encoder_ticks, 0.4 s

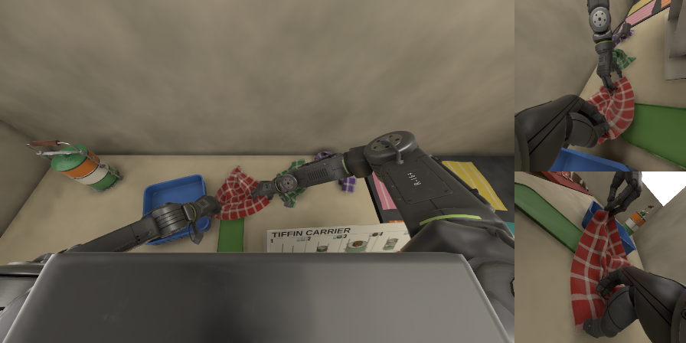R joints 69 22 -131 84 112 -3 -48, 397 -22 815, 1 4 -100, 11 99 4, 44, tips 12 11 104, 20 68 105, 6 67 105, -8 34 55, -18 32 50. L joints -6 58 -46 132 13 -48 31, 303 158 907, 0 0 -100, -81 59 0, 0, tips 14 -46 99, 20 -45 104, 4 -45 103, -9 -36 47, -18 -35 43. Torso joints 876. Base. Head 0 60. Camera 120 1 1529, 50 0 -87, 0 -100 0
2831,2301,558,3003,3327,2010,1500,44,12,11,104,20,68,105,6,67,105,-8,34,55,-18,32,50,1983,2711,1524,3545,2198,1506,2403,0,14,-46,99,20,-45,104,4,-45,103,-9,-36,47,-18,-35,43,876,0,0,2048,2048,2730

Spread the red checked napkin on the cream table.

2808,2306,583,2987,3322,1994,1484,44,12,11,104,20,67,106,5,67,105,-8,34,56,-17,32,50,1985,2710,1524,3544,2200,1505,2402,0,19,-72,79,16,-27,95,4,-28,93,-9,-36,47,-18,-35,43,876,0,0,2048,2049,2730
